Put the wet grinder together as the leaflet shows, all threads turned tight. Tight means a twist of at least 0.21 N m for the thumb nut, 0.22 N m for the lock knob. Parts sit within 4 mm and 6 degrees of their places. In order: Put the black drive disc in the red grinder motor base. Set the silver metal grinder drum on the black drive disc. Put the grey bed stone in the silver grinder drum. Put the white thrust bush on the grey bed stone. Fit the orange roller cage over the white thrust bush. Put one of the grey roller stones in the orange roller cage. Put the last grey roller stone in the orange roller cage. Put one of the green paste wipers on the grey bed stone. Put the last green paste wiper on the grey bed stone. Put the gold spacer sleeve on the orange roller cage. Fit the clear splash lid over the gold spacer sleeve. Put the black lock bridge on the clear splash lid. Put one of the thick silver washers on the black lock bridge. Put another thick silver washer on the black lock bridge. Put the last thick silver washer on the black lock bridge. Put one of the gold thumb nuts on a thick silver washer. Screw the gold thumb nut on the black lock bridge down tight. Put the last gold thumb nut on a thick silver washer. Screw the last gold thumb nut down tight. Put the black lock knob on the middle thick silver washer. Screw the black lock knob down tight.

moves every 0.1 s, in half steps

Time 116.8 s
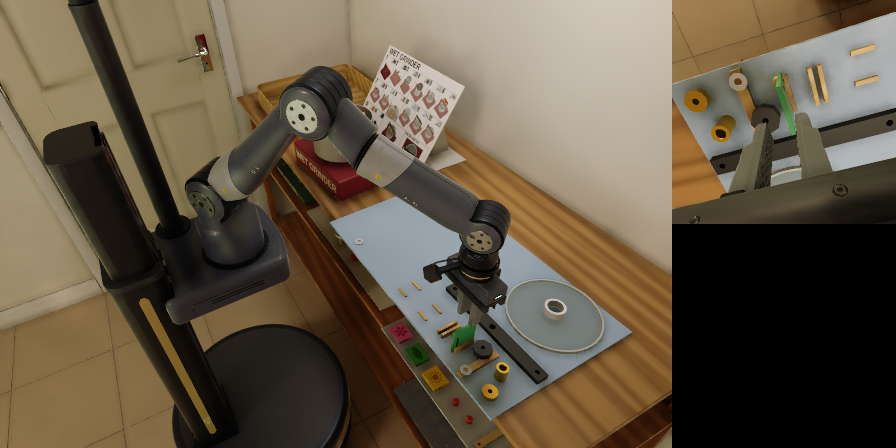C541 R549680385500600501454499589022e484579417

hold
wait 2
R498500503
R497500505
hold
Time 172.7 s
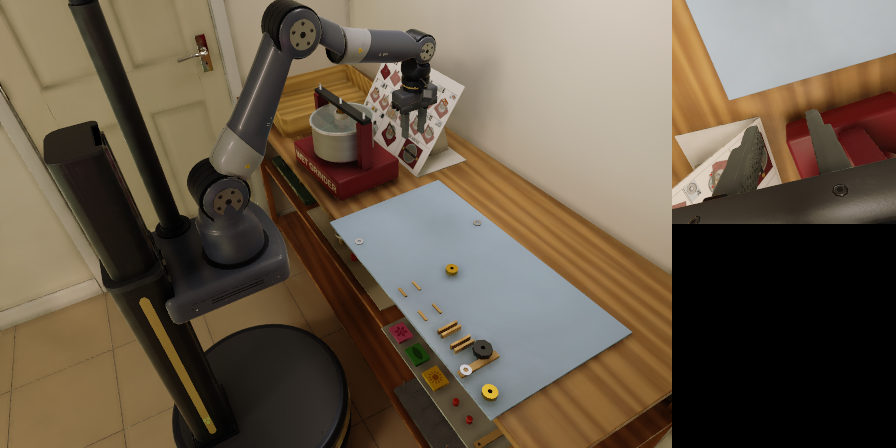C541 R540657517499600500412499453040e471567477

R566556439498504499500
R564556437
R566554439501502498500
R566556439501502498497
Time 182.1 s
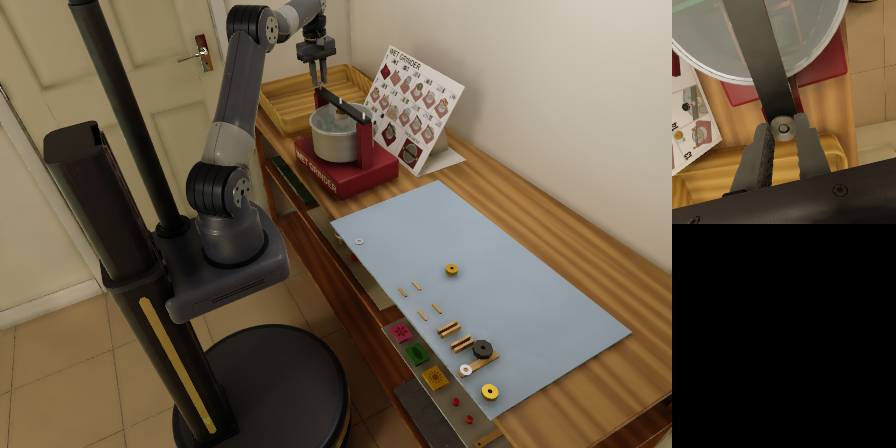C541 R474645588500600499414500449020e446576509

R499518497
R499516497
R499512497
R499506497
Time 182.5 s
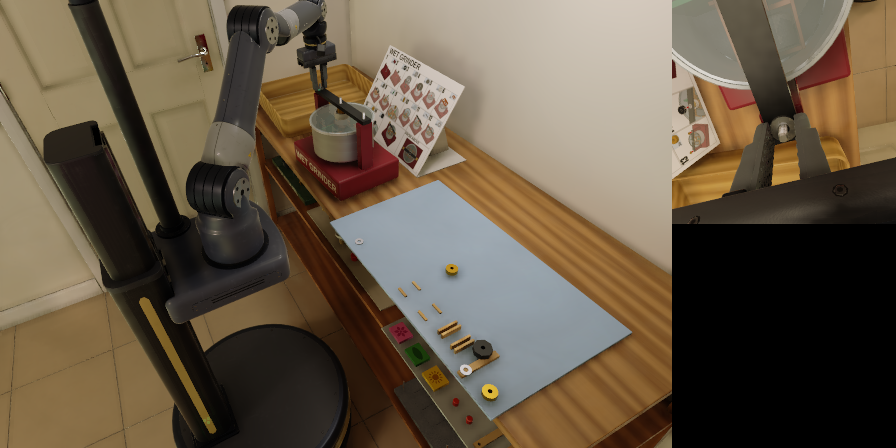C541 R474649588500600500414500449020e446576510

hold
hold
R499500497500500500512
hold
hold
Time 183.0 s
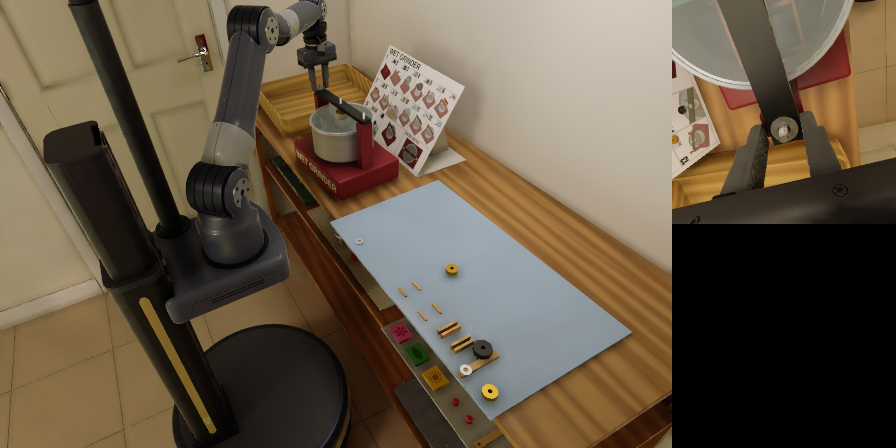C541 R474649588500600500414500449032e446576510

hold
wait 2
R499484497
R500468493
R506464470
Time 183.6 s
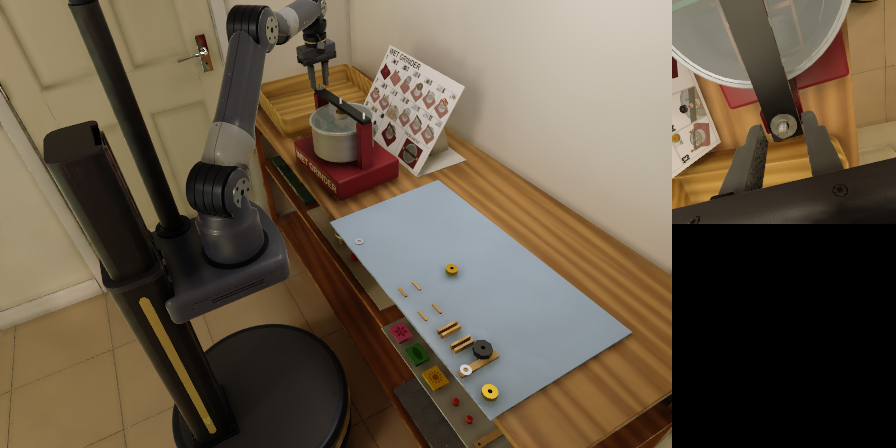C541 R474646588500600500414500449032e446575509

R512468440
R515476414500502500500
R517484400
R519490394500502500500
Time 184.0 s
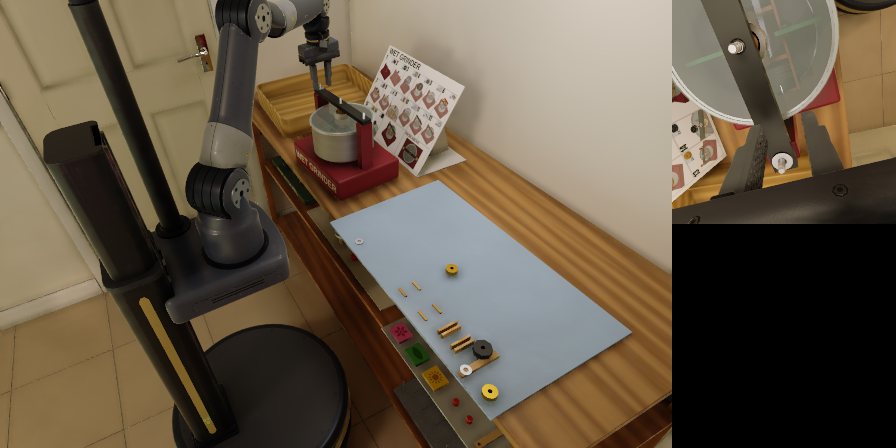C541 R477641572500600500413500450032e444564496

R520494393500502500503
R520502393500502500500
R520510395500502500500
R520518395
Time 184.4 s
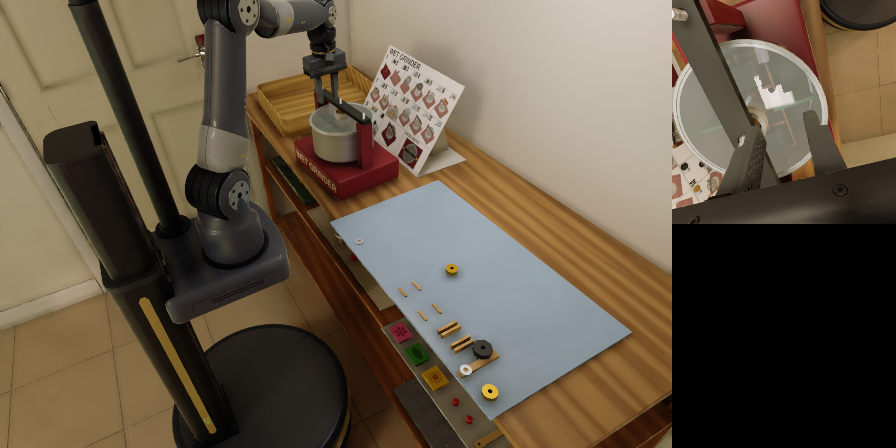C541 R482642548500600501413500452035e442555479

R519526397497502501500
R520534400497504501500
R520542403
R518548406500502500500
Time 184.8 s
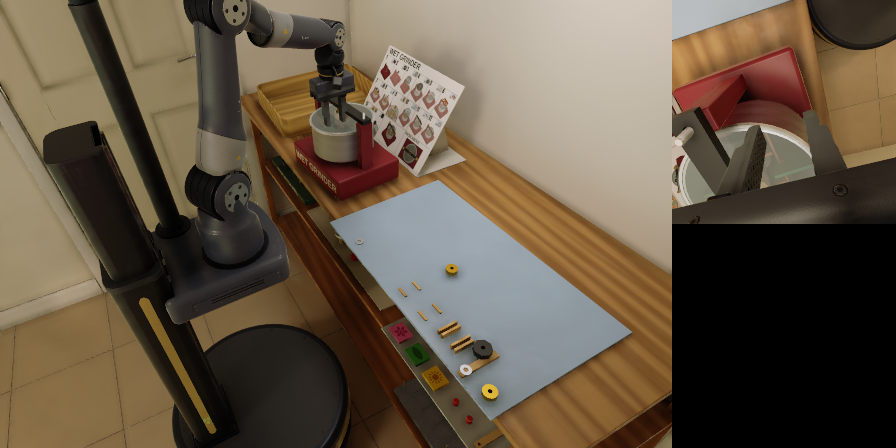C541 R487649527499600500412499453035e440552468

R518554410
R516558412
R517560415498502499500
R516562412
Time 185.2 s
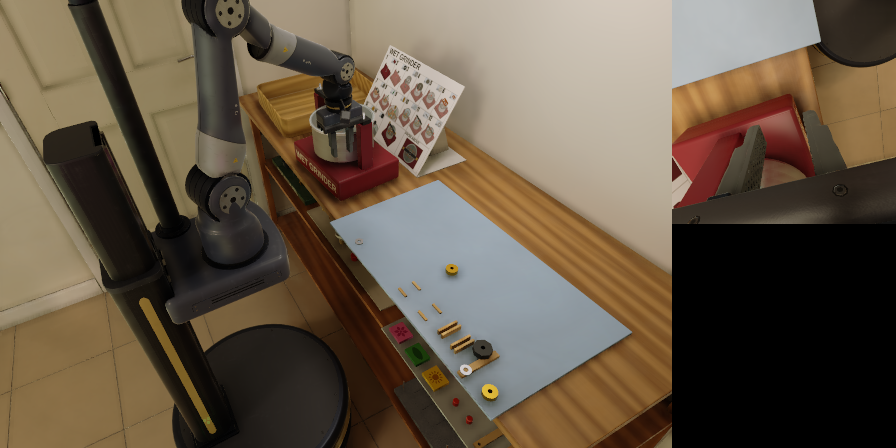C541 R490662507499600500411499454035e441551463

R517562415500502500500
R516562412500502500500
R516560412
R517560415498502499500
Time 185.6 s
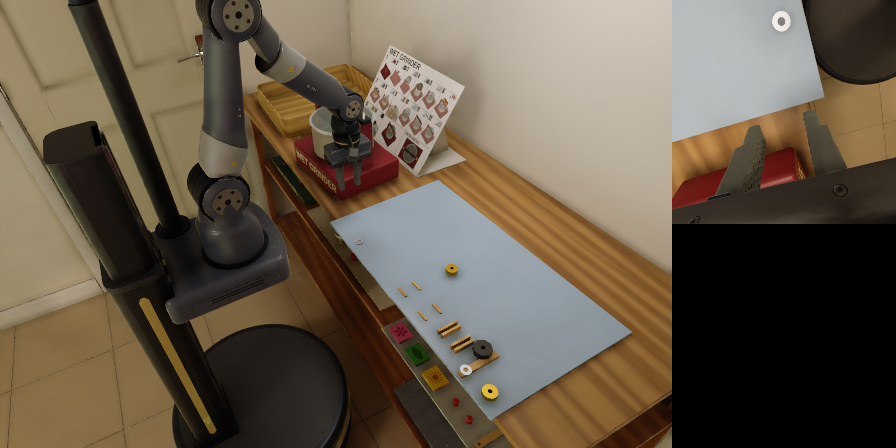C541 R494676488499600500411499455035e447552461

R516560416
R514558422498502499500
R513550434
R508542457
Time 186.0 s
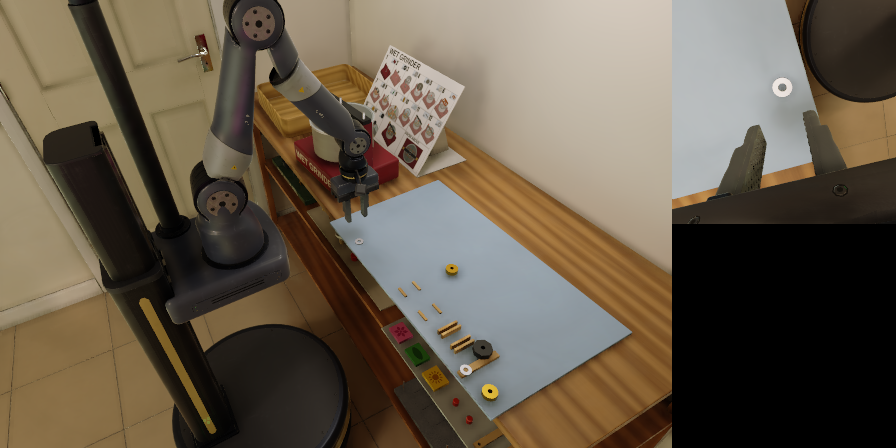C541 R497688472499600500410499457035e458556459

R504530481
R502518494
hold
hold
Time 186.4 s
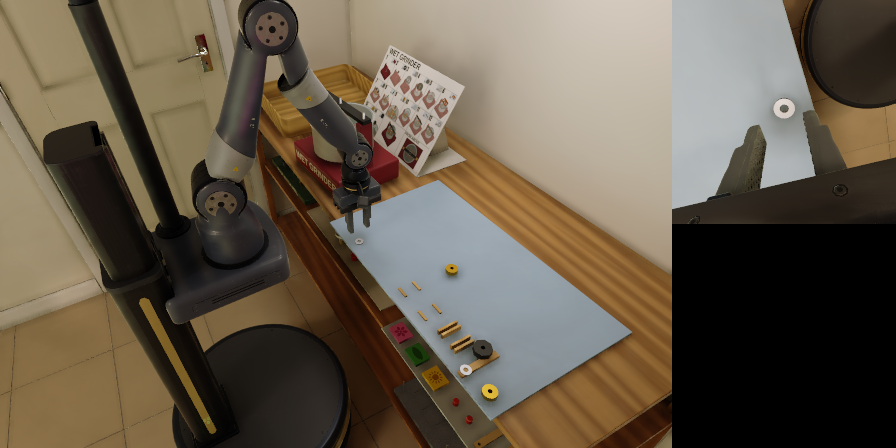C541 R498693470500600500410499457035e463558459

hold
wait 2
R499500502
hold
hold
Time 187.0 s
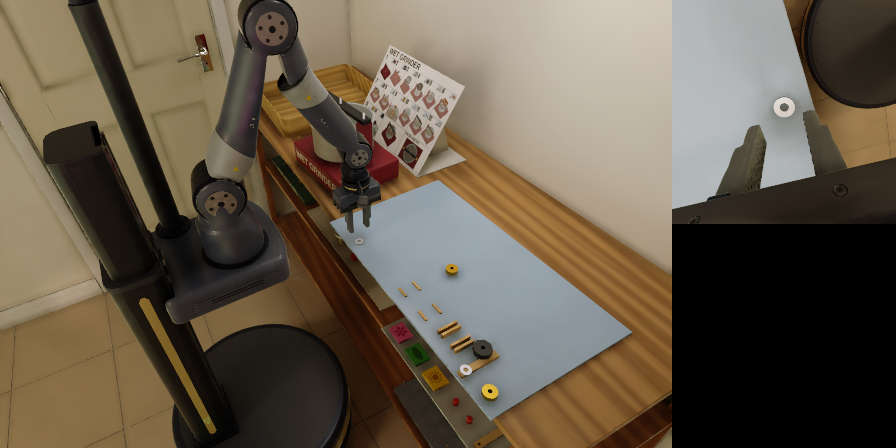C541 R498693470500600499410499457035e463558459

hold
R498510499
R498520499
R499532497500502500500
R499540497
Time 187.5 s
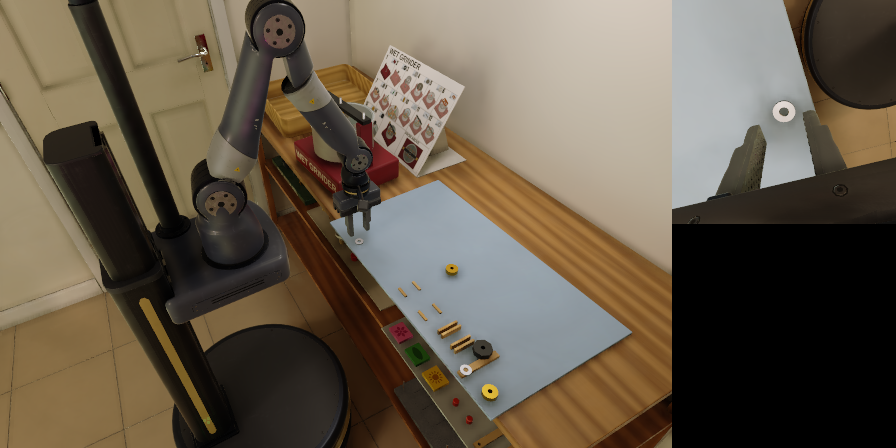C541 R498697470500600499410499457035e467560461

R498538499
R498530499
R498522499
R500516500
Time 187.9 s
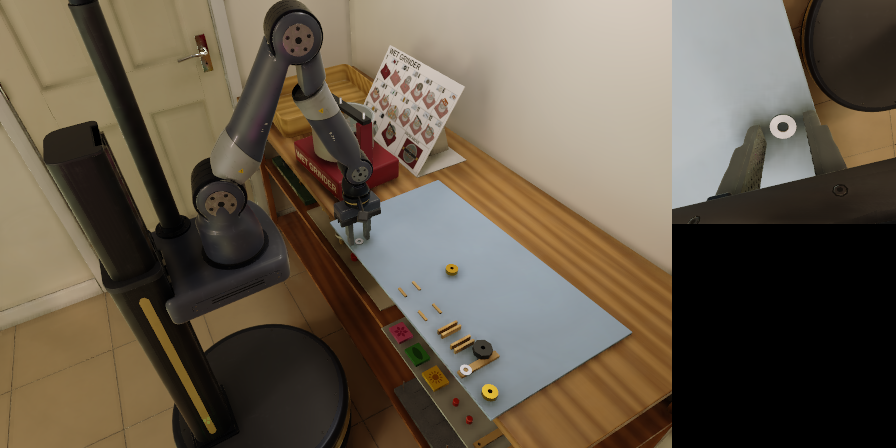C541 R497704470500600499409499458035e474565462

R500508500
hold
R498500499503500499464
hold
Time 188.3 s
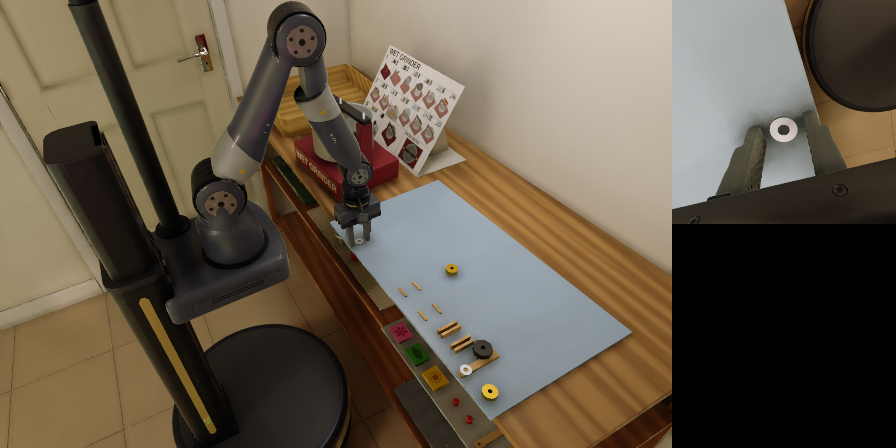C541 R497705470500600500410500457033e475565462

R500500500500500500500
hold
hold
hold
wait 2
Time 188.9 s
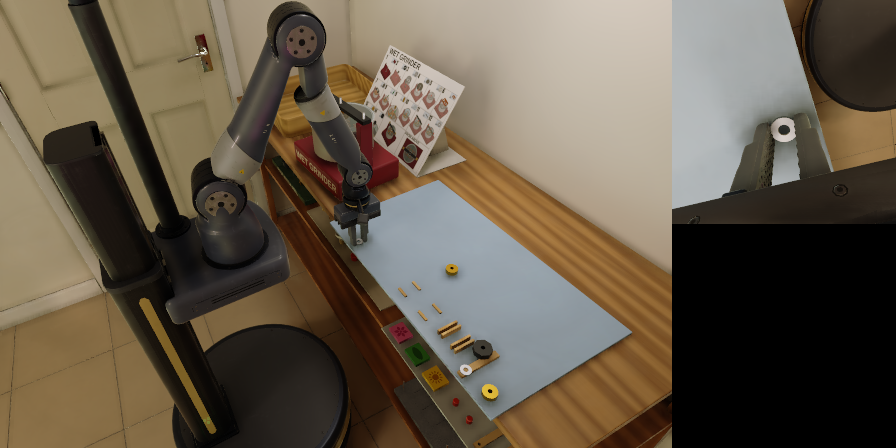C541 R497705470500600500410500457020e475565463

R500486500
R501468503
R502448518
R505434539500498500500
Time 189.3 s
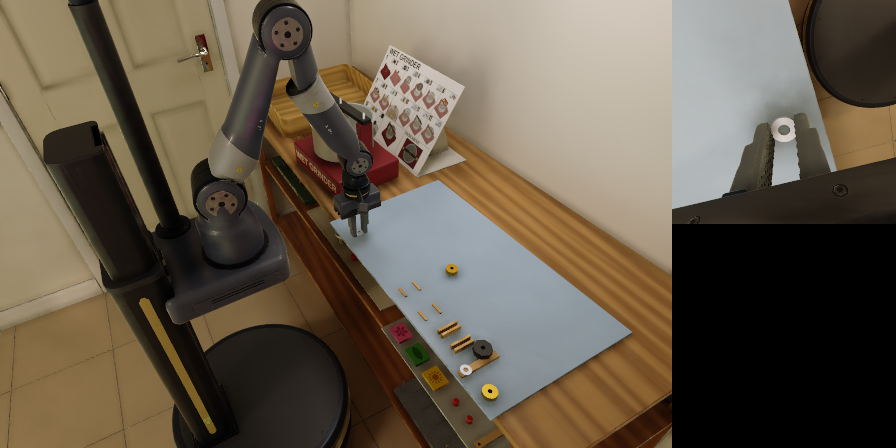C541 R498697473500600500410500457020e468561462

R505426559
R508424571500498500500
R510422574500496500500
R510422574
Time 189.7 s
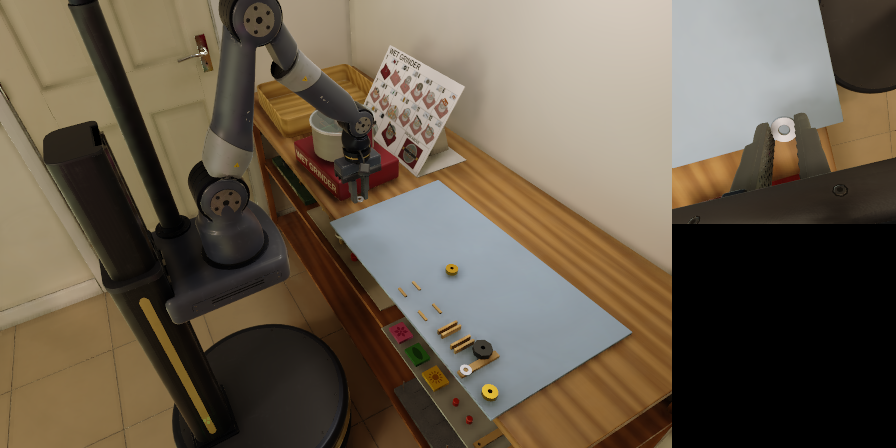C541 R500680488500600499411500455020e455555464

R509422576502498501500
R510422577502496501500
R510422577
R509422576500498500500
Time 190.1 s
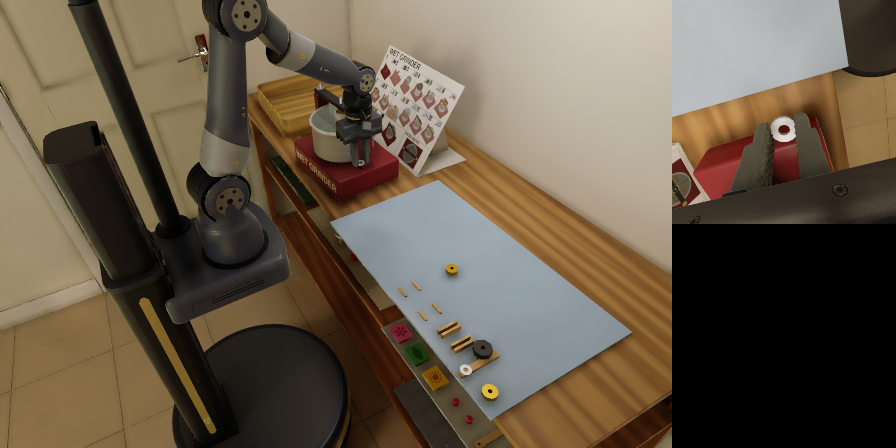C541 R502663505500600499412500453020e448553465

R510424574500496500500
R511422576
R510424574502498501500
R508424573502496501500
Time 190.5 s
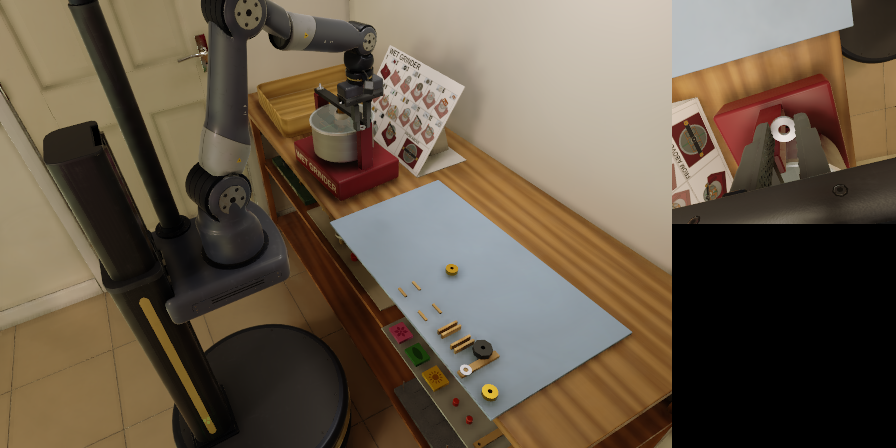C541 R504646522500600499413499451020e447554469

R509428569
R508440559
R506468541501498498500
R503494524
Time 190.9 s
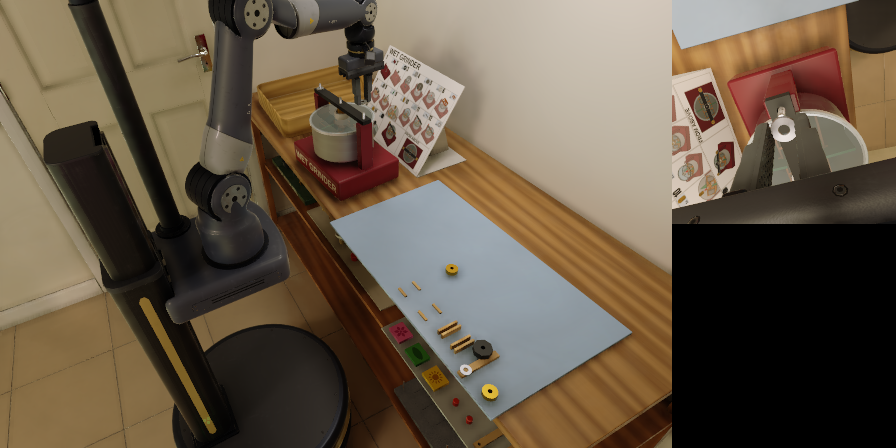C541 R506636534500600500414500449020e449556474

R502504508
R500502500
hold
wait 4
R501498496
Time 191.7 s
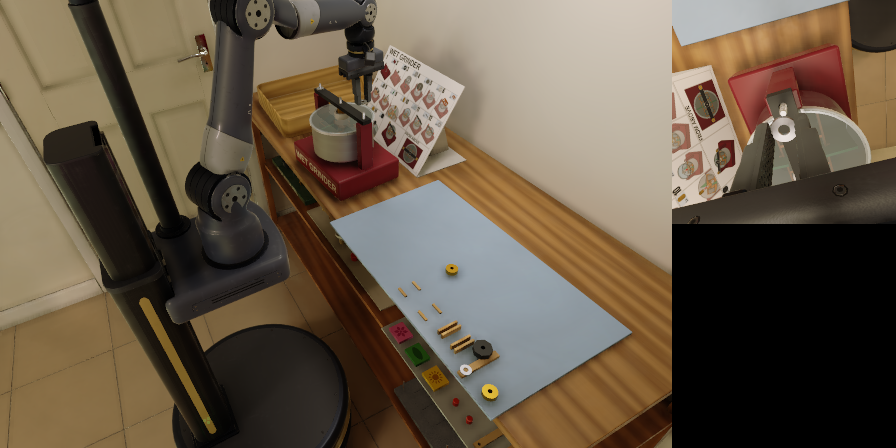C541 R506637535500600500414500449020e449556475

hold
hold
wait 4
R498510499
R500520500
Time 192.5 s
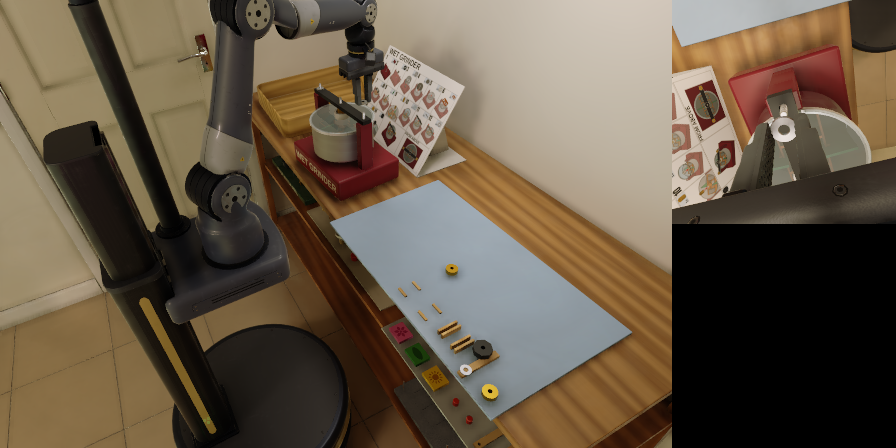C541 R506638534500600500414500449020e450556475

R500528500
R499530497
R499526497
R499518497
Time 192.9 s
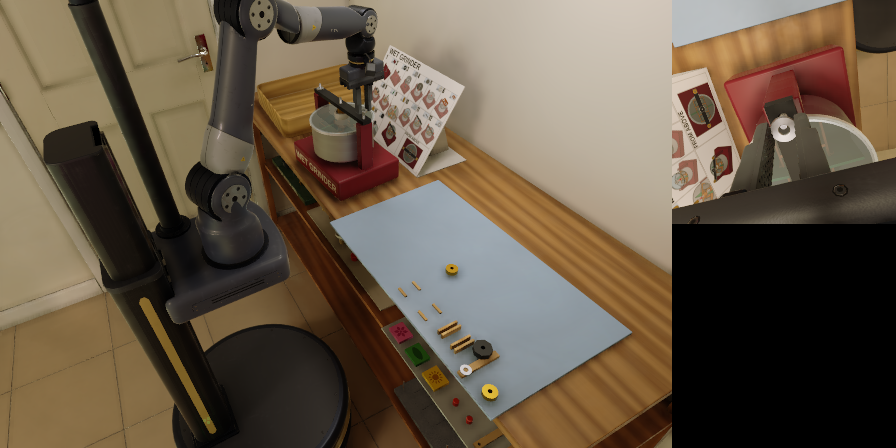C541 R506644534500600500414500449020e451557477

R500518500
R498518499
R499516497
R499514497
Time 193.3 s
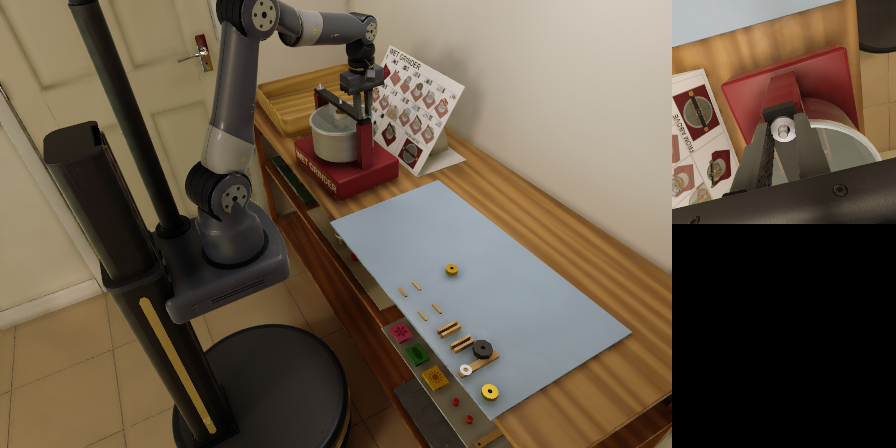C541 R506648535500600500414500449020e452558477

hold
hold
R499500497500500500512
hold
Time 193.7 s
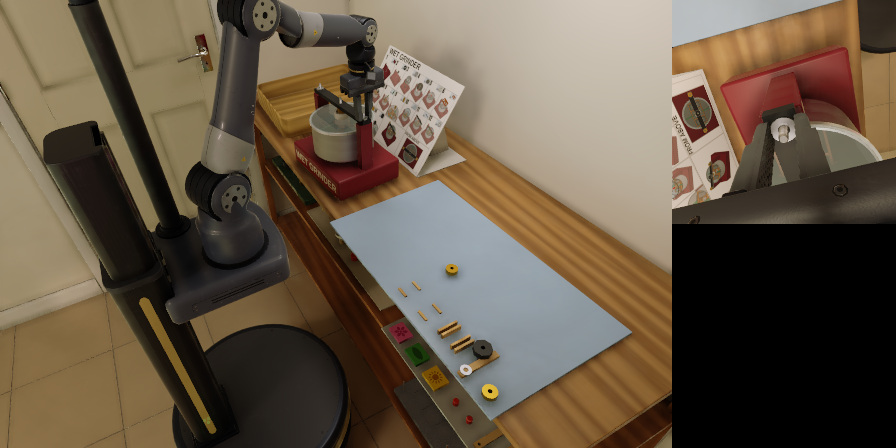C541 R506649534500600500414500449021e452558478

hold
hold
hold
hold
R498484499
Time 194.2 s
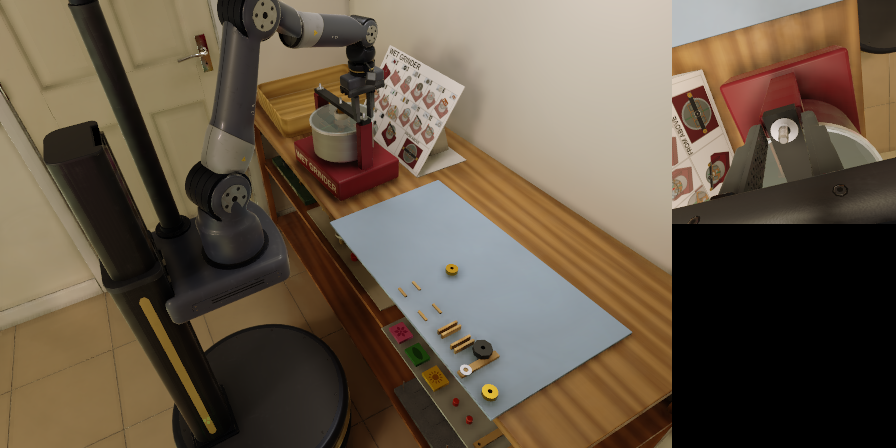C541 R506649534500600500414500449032e452558478

R500470493500502500500
R508468467500508500500
R515476435500516500500
R520486410502522501500
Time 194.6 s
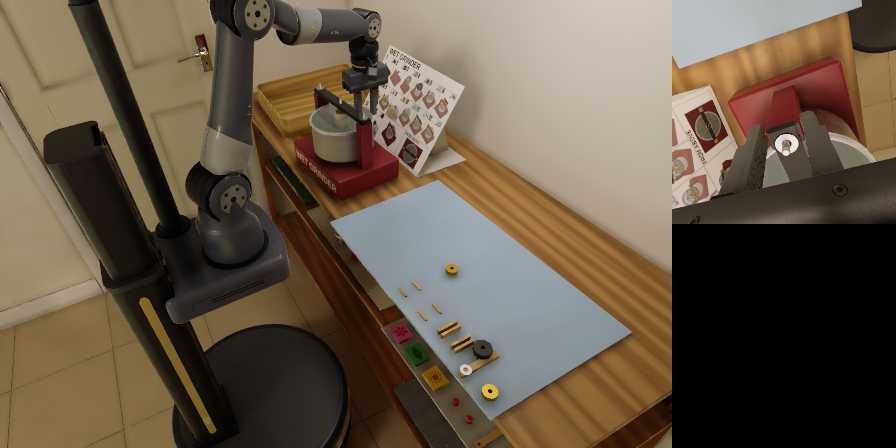C541 R508643525500600500410500457032e450556473

R525496396500526500500
R526504392500526500500
R526508392500526500500
R524510393500526500500
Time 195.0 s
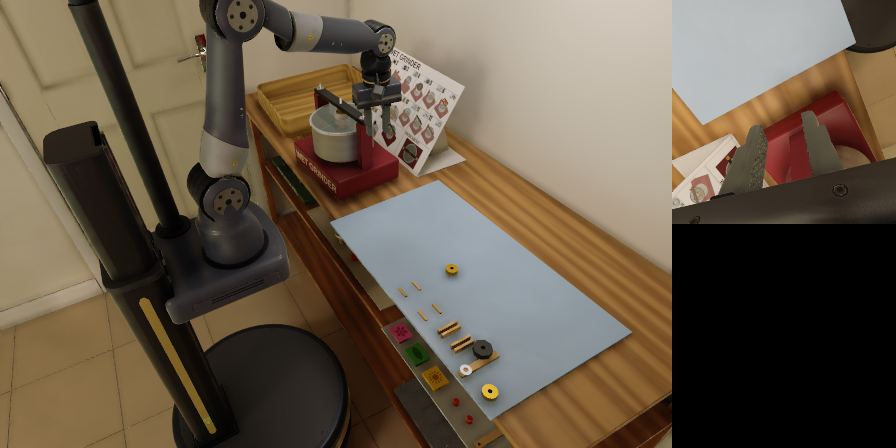C541 R514644502500600501403500476032e447553463

R524514393498526499500
R524520393498528499500
R526522394500526500500
R526526394499526502500
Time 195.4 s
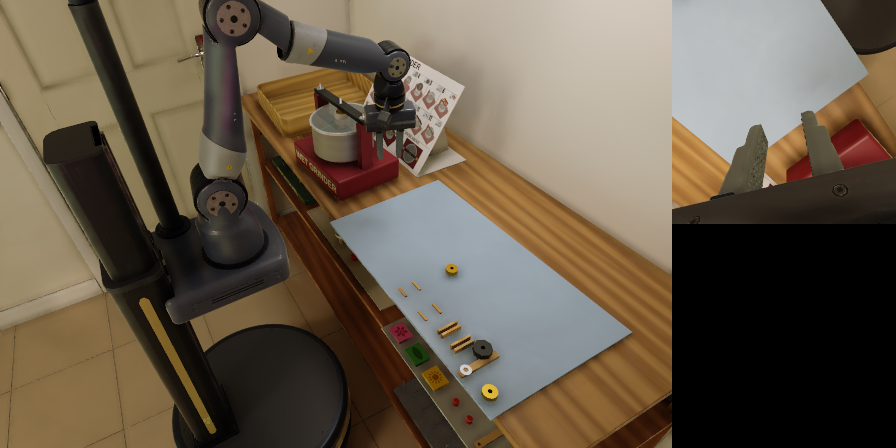C541 R520648479500600501400500496032e448552456

R525530396497526501503
R524534398498526499500
R524536398498526499500
R524538398498526499500
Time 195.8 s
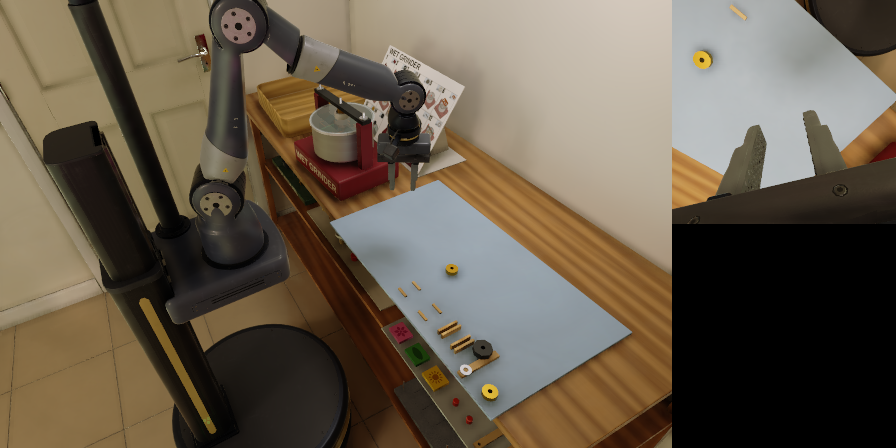C541 R525656457500600501401500516035e453553451

R524536400500524500500
R525536399500524500500
R525536399498526499500
R525536399498526499500
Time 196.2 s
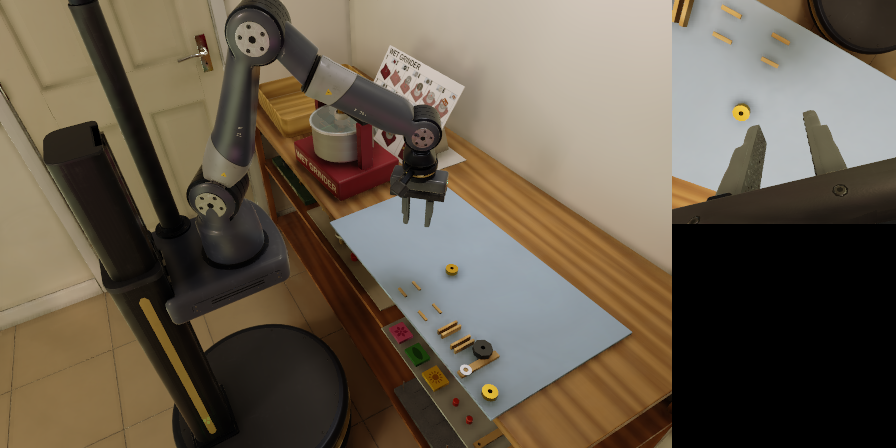C541 R531664435500600501406500534035e461556444

R525536399498526499500
R524538398498526499500
R523536399498526499500
R524536400500524500500
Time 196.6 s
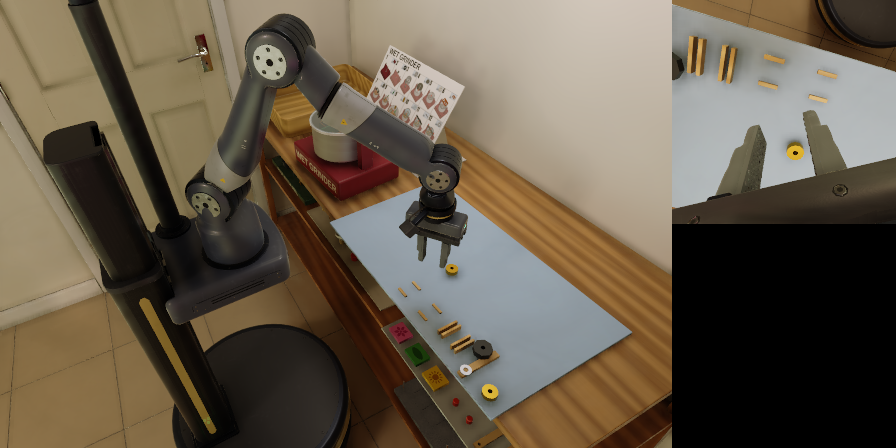C541 R537672413500600501415500552035e470563434

R524536400500524500500
R523536402497526501500
R523536399497526501500
R524536400498524499500
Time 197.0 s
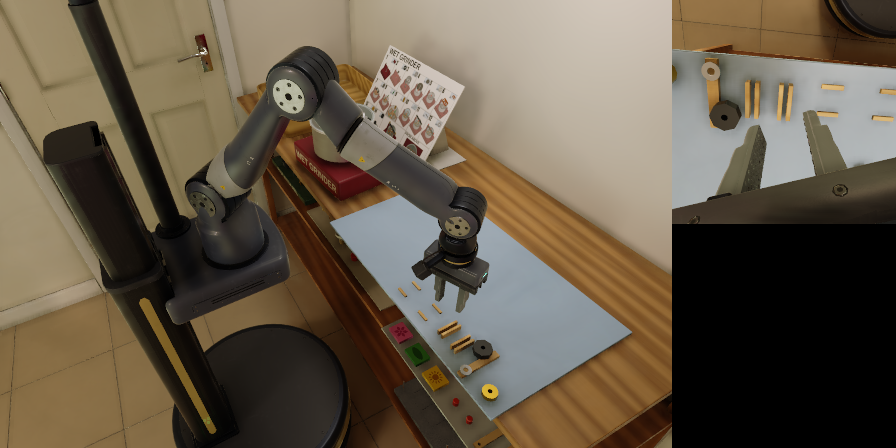C541 R542681391499600500426499567035e479572422

R524536400498526499500
R521534408500524500500
R518532420500520500500
R511530449498514499500
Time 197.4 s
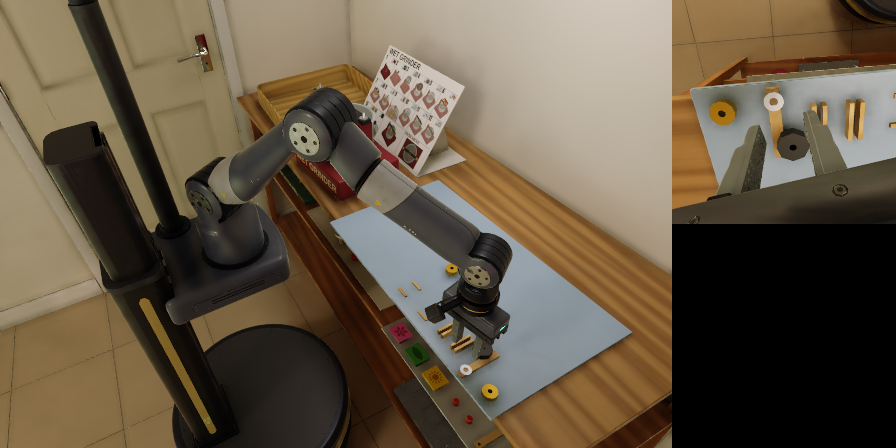C541 R547689372499600501438499579035e485584410

R506526477
R502514494
hold
hold
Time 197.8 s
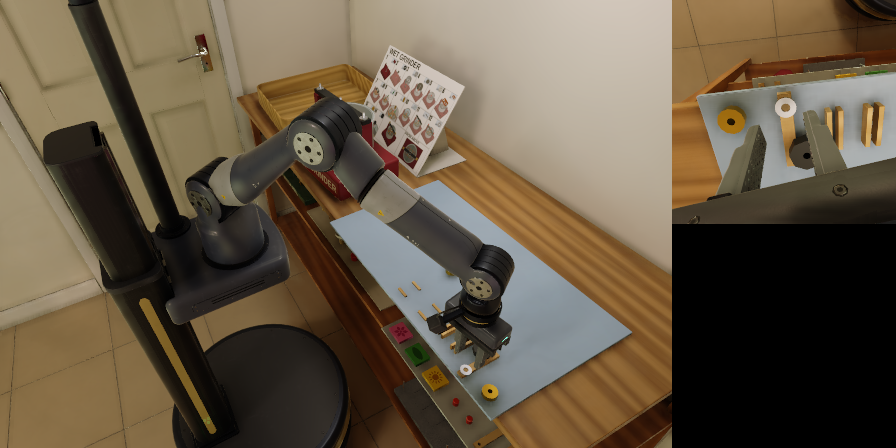C541 R548691370500600500439500579035e487588408

R499498502
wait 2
R498498503
hold
R498498503
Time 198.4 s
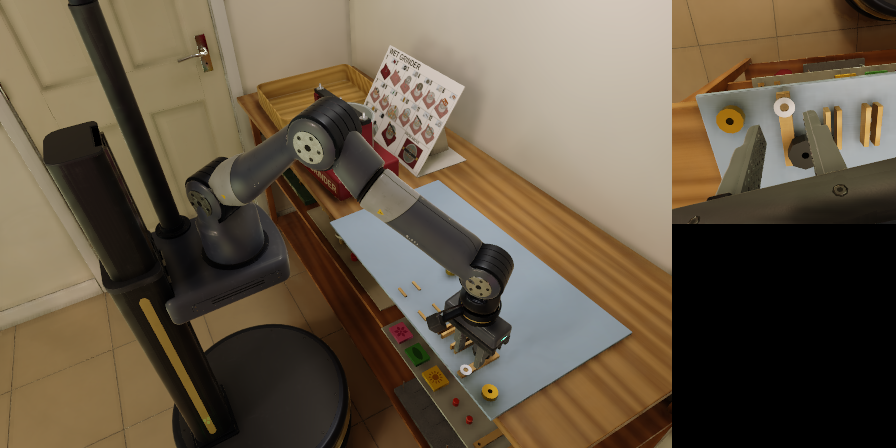C541 R547691371500600500439500579035e487587408

hold
hold
hold
R499508502
R497520501500502500500
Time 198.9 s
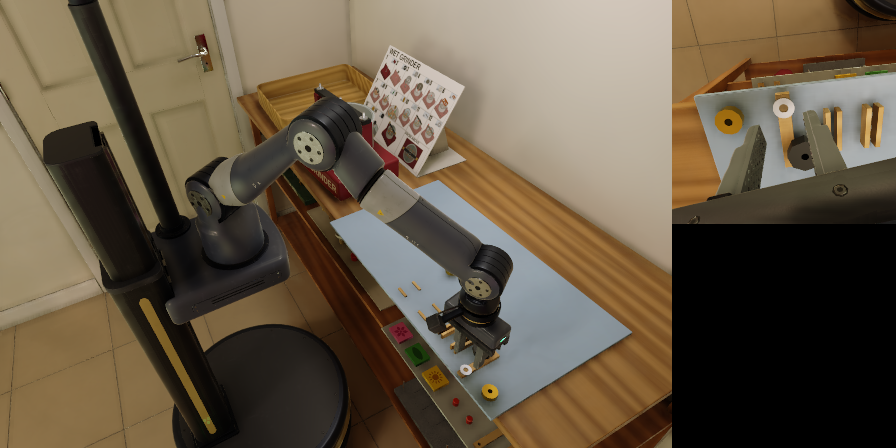C541 R547693371500600500439500580035e487588408

R498532499
R500540500
R500536500
R499528502
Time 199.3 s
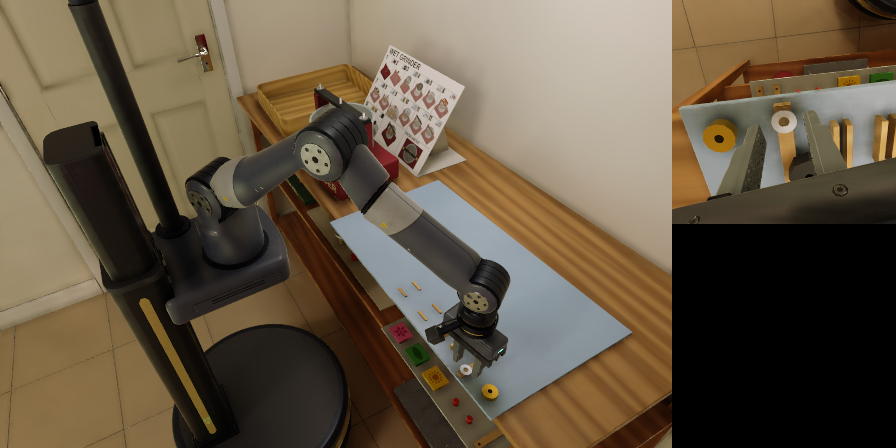C541 R547701371500600500440500580035e489592406

R499520502
R499516502
R497508501
hold
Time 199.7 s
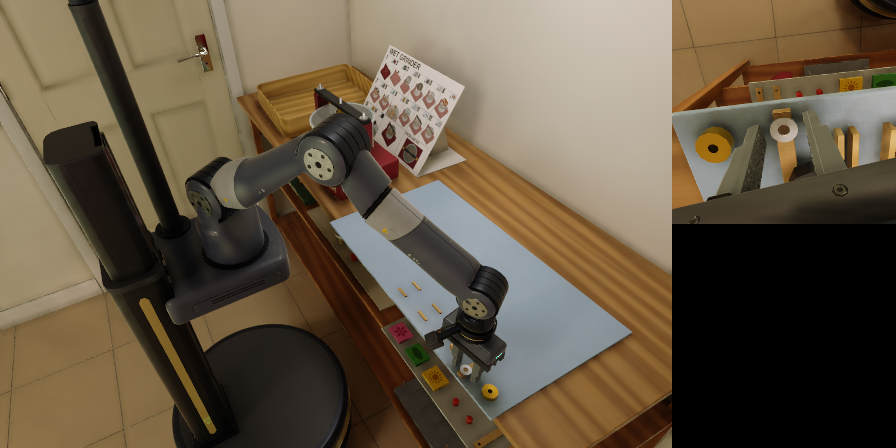C541 R547704371500600500440500580035e490594406

hold
R499498502500500500464
hold
hold
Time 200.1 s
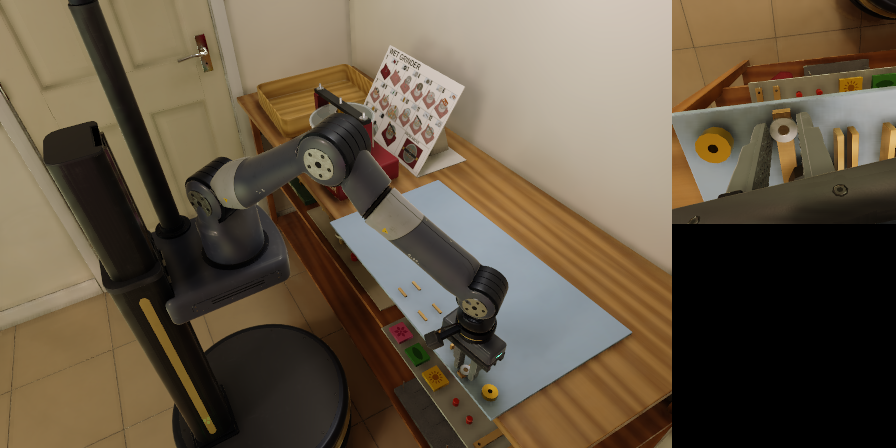C541 R547704371499600500440499580022e490594406

hold
hold
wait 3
R500484500
R497468505
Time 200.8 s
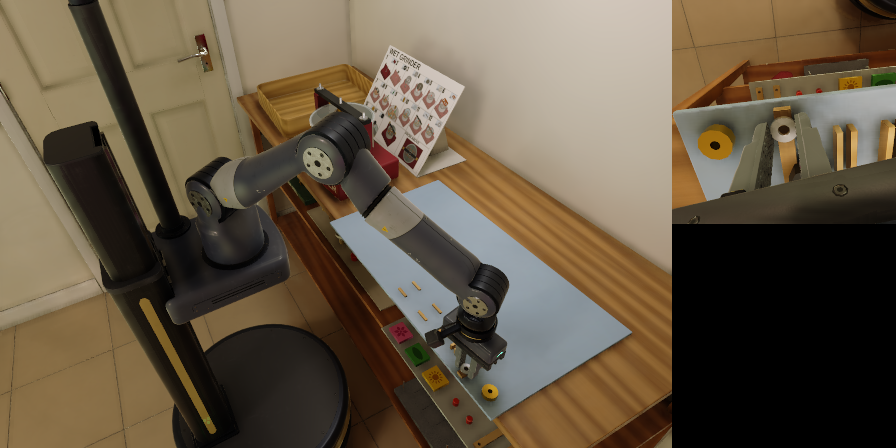C541 R548702371500600500440500580021e490593406

R489456527500494500500
R480452554500488500500
R471450577500484500500
R467452591500480500500
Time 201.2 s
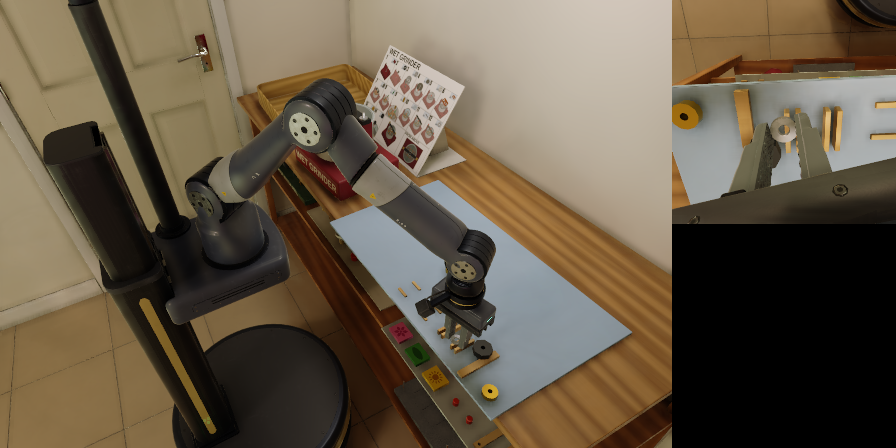C541 R543692383500600500433500574021e485582413

R466456596500478500500
R465456597502478501500
R465456597502478501500
R466458596502480501500
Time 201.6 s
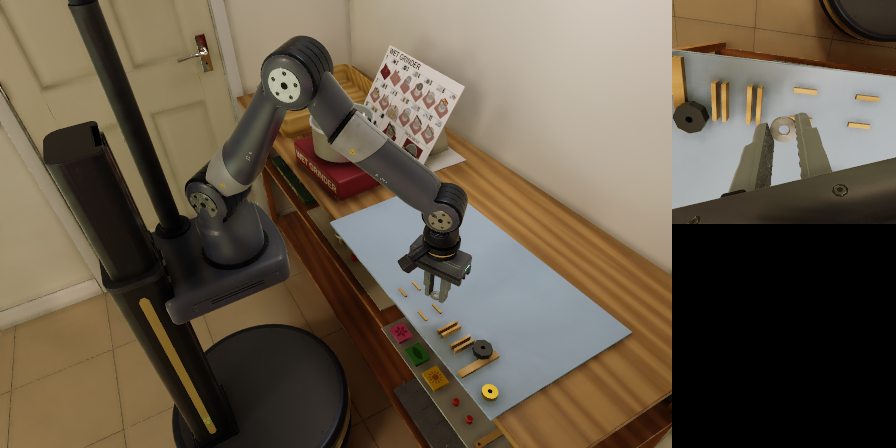C541 R535682405500600500421500562021e477569426

R466456596502480501500
R465456594500480500500
R466456596500478500500
R466456596502478501500
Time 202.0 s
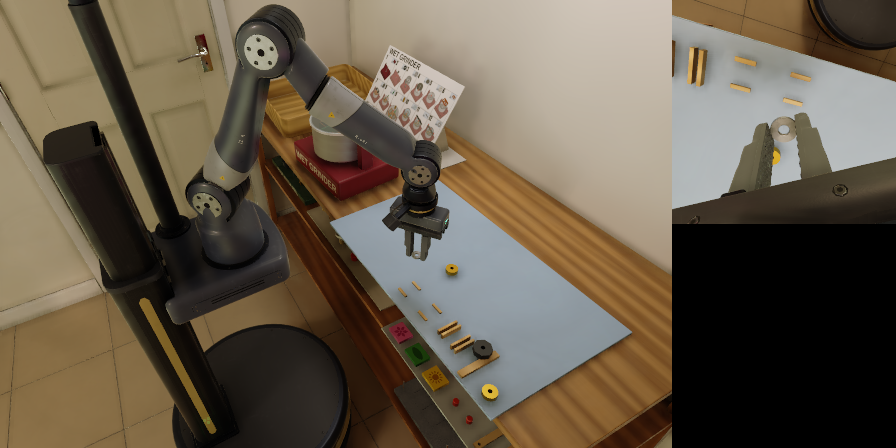C541 R528673425500600499412500548021e466560438

R466456596502478501500
R466456596502480501500
R467458594502480501500
R466456596501478498500
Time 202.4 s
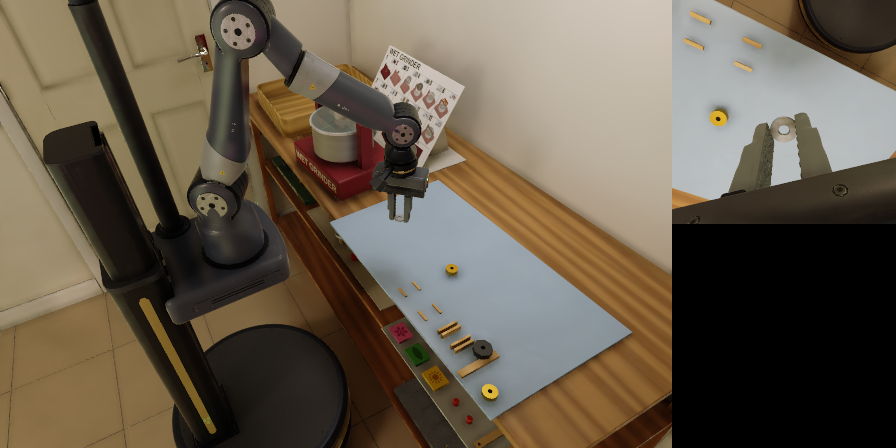C541 R520663446500600500406500534021e455554446

R465456597500478500500
R466456596502480501500
R468456597502480501500
R466456596502478501500
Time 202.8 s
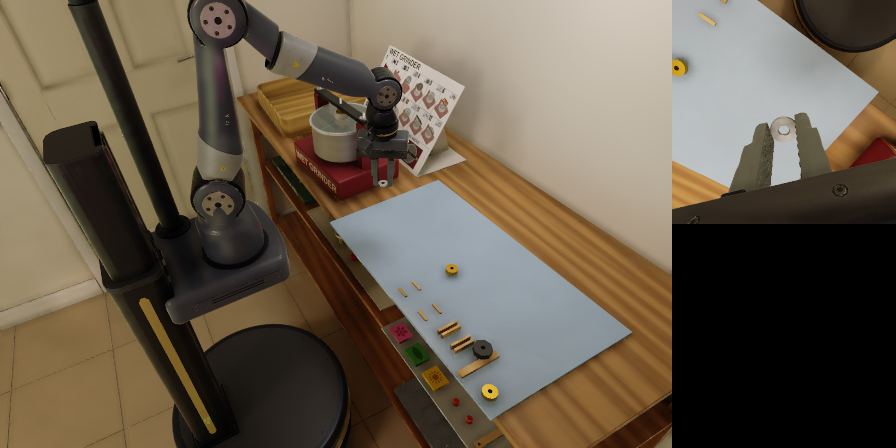C541 R513654467500600499402500518021e444550452

R466458596502478501500
R469456595502480501500
R470456598502480501500
R469458595502478501500
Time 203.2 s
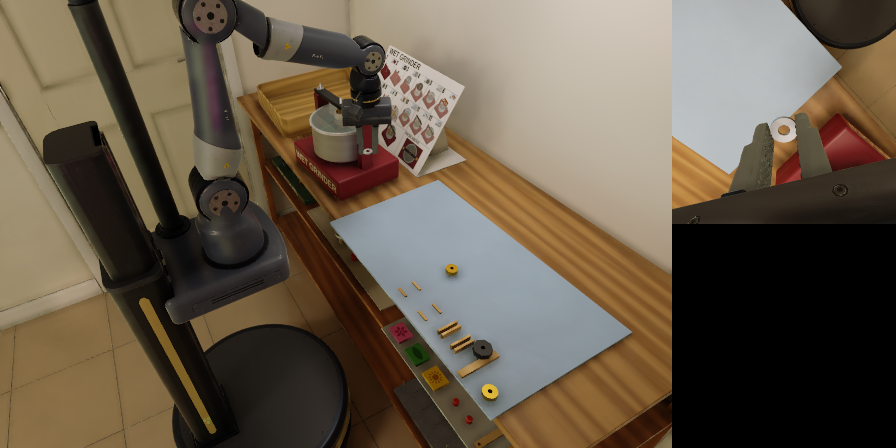C541 R506645488500600500400500502021e438549454

R471462596502478501500
R472464602502478501500
R473470603500478500500
R475474601501478498500
